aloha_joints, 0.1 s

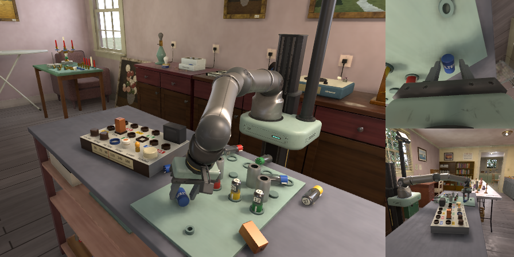R joints -6 76 47 35 113 -91 -26, 733 150 42, 2 -39 -92, 86 -46 22, 47. Torso joints 476. Base. Camera 1118 555 460, -67 -65 -37, -70 71 2
[-0.113, 1.333, 0.827, 0.617, 1.975, -1.583, -0.448, 0.42, 0.476, 0.000, 0.000, 0.000]

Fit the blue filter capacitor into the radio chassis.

[-0.111, 1.343, 0.825, 0.622, 1.971, -1.570, -0.440, 0.42, 0.476, 0.000, 0.000, 0.000]
